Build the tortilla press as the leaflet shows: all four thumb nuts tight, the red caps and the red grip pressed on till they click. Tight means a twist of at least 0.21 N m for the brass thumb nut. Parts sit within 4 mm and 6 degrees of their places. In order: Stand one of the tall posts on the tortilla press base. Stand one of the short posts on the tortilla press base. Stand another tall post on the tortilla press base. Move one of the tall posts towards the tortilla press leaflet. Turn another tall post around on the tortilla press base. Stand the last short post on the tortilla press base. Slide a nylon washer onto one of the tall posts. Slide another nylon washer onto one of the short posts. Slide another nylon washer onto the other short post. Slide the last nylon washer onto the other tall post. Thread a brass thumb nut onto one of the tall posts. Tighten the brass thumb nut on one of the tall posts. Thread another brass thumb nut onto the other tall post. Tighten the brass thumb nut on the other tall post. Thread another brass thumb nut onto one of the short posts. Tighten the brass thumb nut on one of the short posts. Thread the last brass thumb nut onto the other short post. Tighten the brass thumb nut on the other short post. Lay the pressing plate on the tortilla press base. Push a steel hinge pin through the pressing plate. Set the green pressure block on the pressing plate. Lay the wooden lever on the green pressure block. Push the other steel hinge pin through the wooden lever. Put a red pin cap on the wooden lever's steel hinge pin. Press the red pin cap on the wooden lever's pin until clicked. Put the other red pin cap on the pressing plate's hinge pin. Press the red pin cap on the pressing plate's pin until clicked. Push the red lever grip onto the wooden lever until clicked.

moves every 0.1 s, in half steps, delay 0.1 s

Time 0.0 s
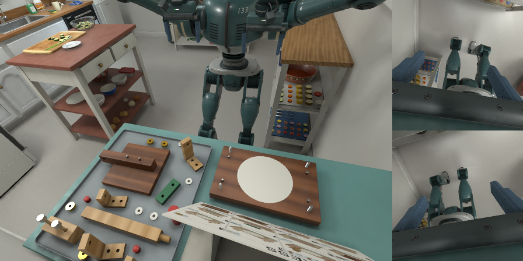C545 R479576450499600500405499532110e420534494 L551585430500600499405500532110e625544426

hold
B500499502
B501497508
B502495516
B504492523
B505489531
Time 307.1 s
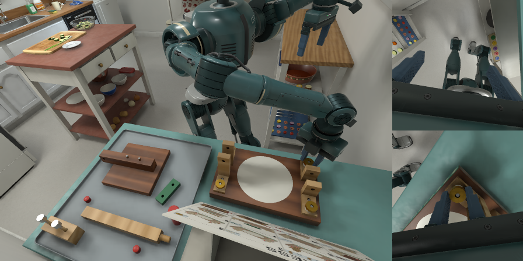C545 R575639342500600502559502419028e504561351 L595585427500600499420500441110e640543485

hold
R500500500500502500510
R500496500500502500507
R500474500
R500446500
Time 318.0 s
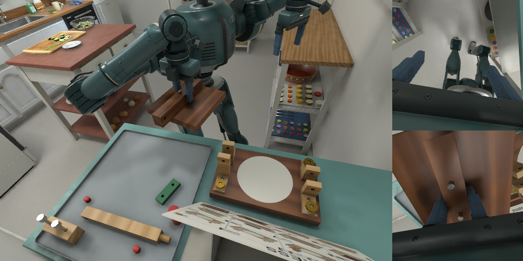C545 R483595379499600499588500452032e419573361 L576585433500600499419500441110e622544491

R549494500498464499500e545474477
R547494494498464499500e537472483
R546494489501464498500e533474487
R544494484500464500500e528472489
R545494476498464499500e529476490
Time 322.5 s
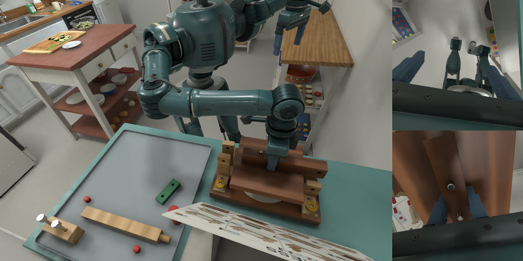C545 R541625334501600500533500595032e468573351 L576585433500600499419500441110e621544491

R496506503498500504500
hold
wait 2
R500494500
R500498500
R500502500
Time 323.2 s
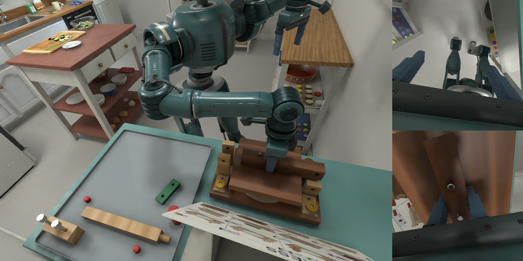C545 R541627334499600499532501595032e468573351 L576585433500600499419500441110e621544491

R500504500
R500504500
R499506502
R499506502
R500506500
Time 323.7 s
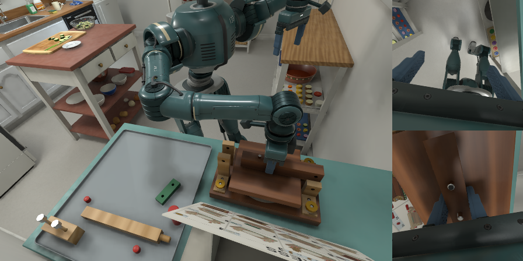C545 R541630334499600499532501595032e468575351 L576585433500600499419500441110e621544491

R500506500
R499506502
R499504502
R500504500
R500506500
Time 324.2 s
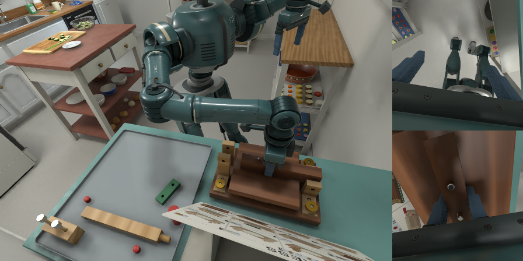C545 R541633334499600499532501595032e468576351 L576585433500600499419500441110e621544491

R502506501
R499506502
R499504502
R499504502
R500504500
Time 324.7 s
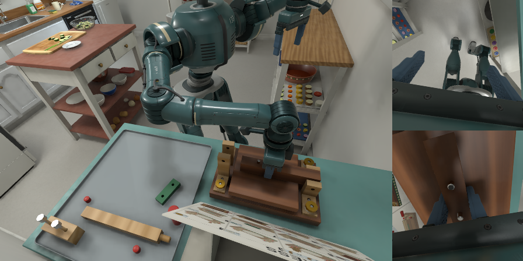C545 R541636334499600499532501595032e468577352 L576585433500600499419500441110e621544491

R500506500
R500506500
R501504503
hold
R500494500
hold
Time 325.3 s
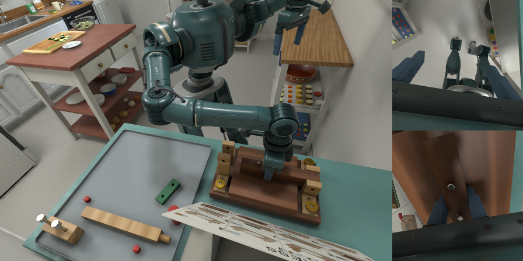C545 R541638333499600500532501595032e468578352 L576585433500600499419500441110e621544491

hold
hold
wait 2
R502500501500500500510
R502500501498500499507
hold
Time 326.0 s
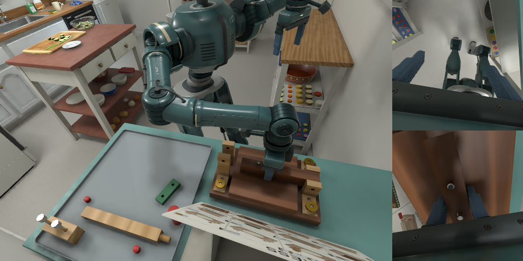C545 R541638334499600499532501595039e469578352 L576585433500600499419500441110e621544491

hold
R497484501
R499454502
R497432501
R494428499
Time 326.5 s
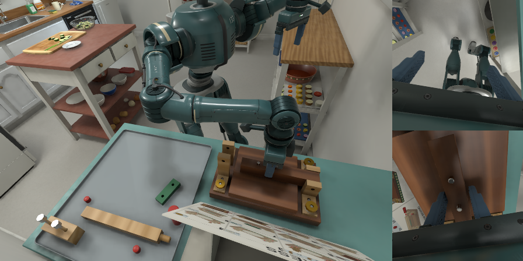C545 R541629334500600499532501595039e468574351 L576585433500600499419500441110e621544491

R475430492500502496500
R446436487498504490500
R421454479495506487500
R409476477494508486500
R405492476494510486500
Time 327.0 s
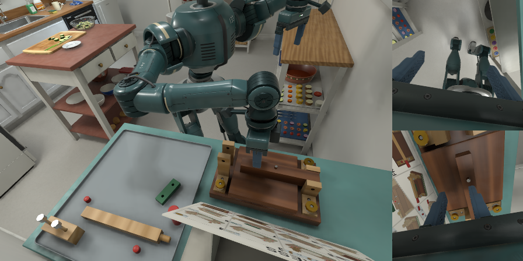C545 R525615329509599495537501593039e448570351 L576585433500600499419500441110e622544491

R403498475495510484500
R402500472495508484500
R402498472492508485500
R404498473492510485500
R403500475492510485500
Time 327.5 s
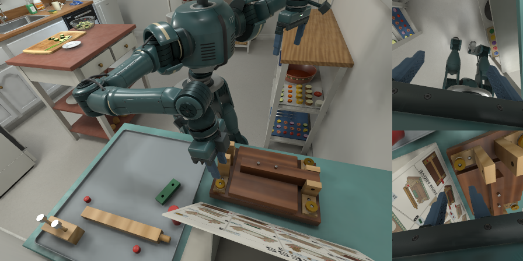C545 R498614322523596487545501589039e419573361 L576585433500600499419500441110e622544491

R401500474492508485497
R402498472492508485500
R402498472492510485500
R401498474492510485500
R401498478490508484500
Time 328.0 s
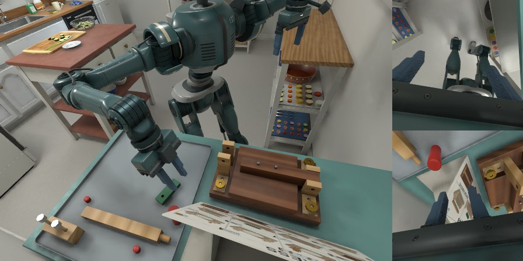C545 R471614314535591477553501585036e398574379 L576585433500600499419500441110e622544491

R401498480489510486500
R398498485489510486500e457504568 Le500500500
R398498490489510486500
R398496494489510486500
R398498499491508487500
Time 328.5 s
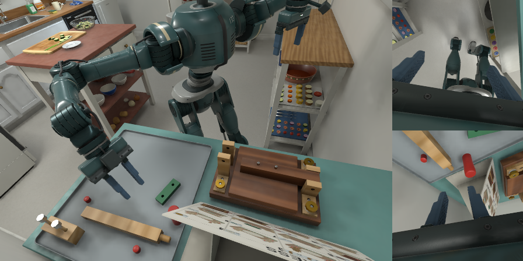C545 R443613311545582465560501580036e386574398 L576585433500600499419500441110e622544491

R397498501489508486500
R397498501488510488500e484516555
R397498501488510488497e488520547
R399496502488510488500e491520540
R396496502488510488500e495524529
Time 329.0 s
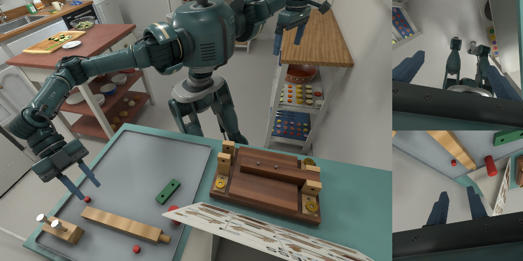C545 R415612311552571452567501574033e382578412 L576585433500600499419500441110e621544491

R396498502488508488500
R396498502488508488500
R397498501488510488500
R397500501486510488500
R397504501486510488500
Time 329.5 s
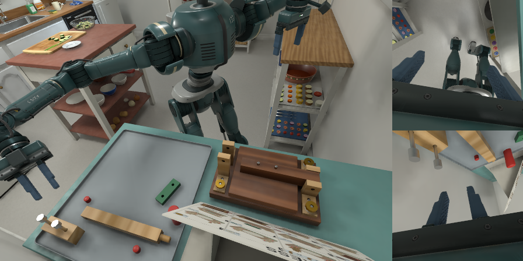C545 R386612311556558440573501569033e382584414 L576585433500600499419500441110e622544491

R411526501489508490500
R436556498492506494500
R468566493
R495554487e511524478
R510532485500502500500
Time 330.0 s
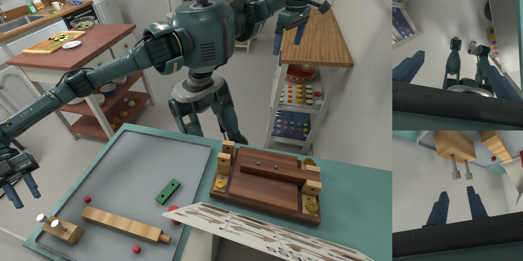C545 R372624310556551435575501566033e385590407 L576585433500600499419500441110e622544491

hold
hold
hold
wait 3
R498502499
hold
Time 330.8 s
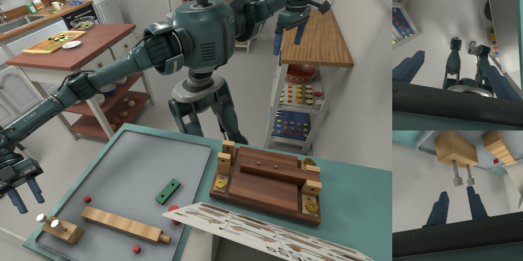C545 R373626309556551434576501565033e385591406 L576585433500600499419500441110e621544491

hold
hold
R511506492499498502500
R521514484
R528520476500498500500
